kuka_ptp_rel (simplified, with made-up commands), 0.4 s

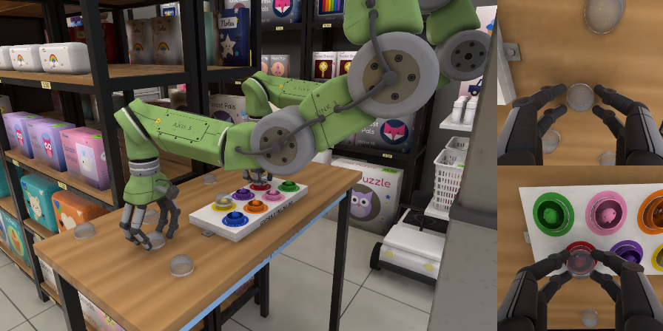R joints -19 -31 80 49 139 120 67, 432 -78 51, 0 0 -100, -1 100 0, 30, tips 19 -22 147, 18 24 147, -18 23 147, -18 -21 146. L joints 12 -20 63 55 41 -120 -60, 461 279 20, -1 0 -100, -1 100 0, 40, tips 18 28 147, 18 -28 147, -18 -29 146, -18 28 147. Torso joints 762. Base. Camera -101 649 403, 59 -74 -33, -79 -62 -2

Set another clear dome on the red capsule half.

R: PTP_REL {A1 -0.05, A2 0.02, A3 0.05, A4 -0.02, A5 -0.06, A6 0.09, A7 0.00}
R: GRIP(38.5)
R: SET_thumb({thumb_x 0.0, thumb_y -6.0, thumb_z 0.3})
R: SET_index({index_x 0.0, index_y 6.5, index_z 0.3})
R: SET_middle({middle_x 0.0, middle_y 6.0, middle_z 0.2})
R: SET_ring({ring_x 0.0, ring_y -6.3, ring_z 0.2})
L: PTP_REL {A1 -0.08, A2 0.24, A3 -0.49, A4 -0.16, A5 -0.35, A6 0.62, A7 -0.27}
L: GRIP(26.3)
L: SET_thumb({thumb_x 0.0, thumb_y -6.0, thumb_z 0.0})
L: SET_index({index_x 0.0, index_y 5.5, index_z 0.0})
L: SET_middle({middle_x 0.0, middle_y 4.2, middle_z 0.0})
L: SET_ring({ring_x 0.0, ring_y -5.5, ring_z 0.0})
